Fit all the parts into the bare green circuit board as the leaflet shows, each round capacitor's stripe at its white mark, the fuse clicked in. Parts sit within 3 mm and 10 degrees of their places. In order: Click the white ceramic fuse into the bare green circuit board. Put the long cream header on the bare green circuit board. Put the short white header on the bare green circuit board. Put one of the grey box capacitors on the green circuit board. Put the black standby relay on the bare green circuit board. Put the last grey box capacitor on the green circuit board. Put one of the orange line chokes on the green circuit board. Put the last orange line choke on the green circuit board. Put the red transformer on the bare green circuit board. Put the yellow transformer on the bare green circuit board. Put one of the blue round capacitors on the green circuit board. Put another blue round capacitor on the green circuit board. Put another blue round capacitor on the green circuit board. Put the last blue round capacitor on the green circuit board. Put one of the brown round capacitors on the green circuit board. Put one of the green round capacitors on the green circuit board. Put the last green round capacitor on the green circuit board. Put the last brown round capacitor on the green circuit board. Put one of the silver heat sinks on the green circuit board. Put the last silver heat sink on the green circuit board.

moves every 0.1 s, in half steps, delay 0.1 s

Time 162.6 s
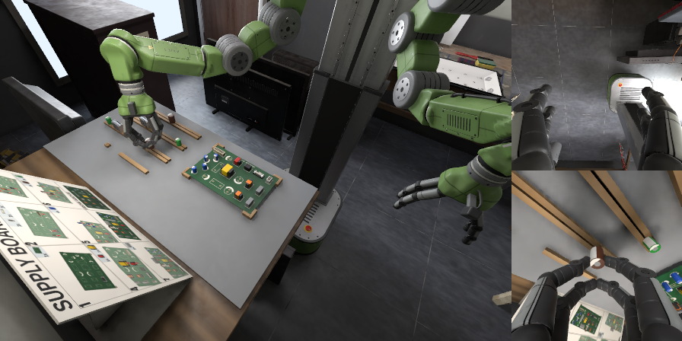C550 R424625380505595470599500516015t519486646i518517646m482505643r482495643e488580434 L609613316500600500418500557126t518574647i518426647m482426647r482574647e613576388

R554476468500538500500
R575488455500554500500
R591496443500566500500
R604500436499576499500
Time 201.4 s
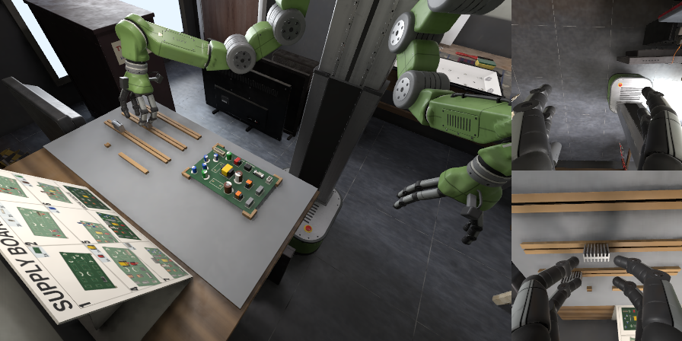C550 R408626410482595474583500444050t519467646i518533646m482533647r482467646e492584446 L609613316500600500418500557126t518574647i518426647m482426647r482574647e613576388

R501508501t500512500i500488500m500488500r500512500
Rt500511500i500489500m500490500r500511500
Rt500505498i500492498m500492497r500507498
Rt500513495i500480493m500483493r500516494
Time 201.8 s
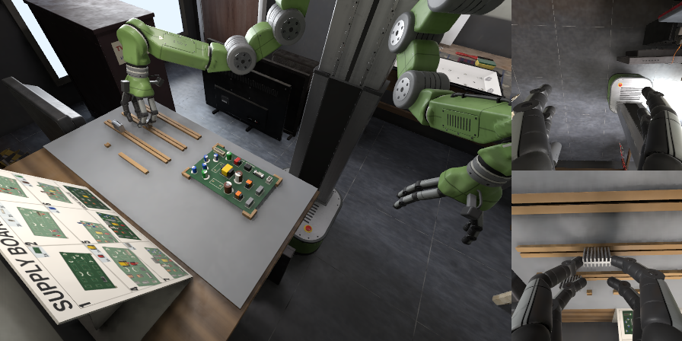C550 R408628410482595474582500443036t519475647i518527647m482522647r482477646e492585446 L609613316500600500418500557126t518574647i518426647m482426647r482574647e613576388

R503500500t500521491i500469487m500474488r500525488
R503492500t500522491i500469487m500478490
R503482500500502500500t500525490i500466486m500484493r500516493
R509464498500506500500m500488495
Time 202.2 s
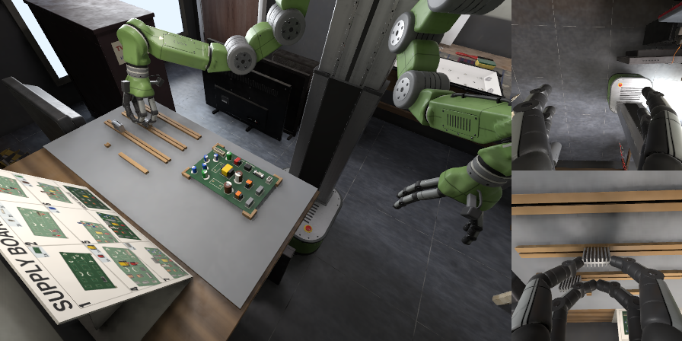C550 R408628410482595474582500443034t519476646i518525646m482505640r482494640e492585446 L609613315500600500418500557126t518574647i518426647m482426647r482574647e613576388

R518454490500512500500
R534462478500522500500
R553476466500534500500t500523492i500468487m500489495r500511495
R573486453500548500500
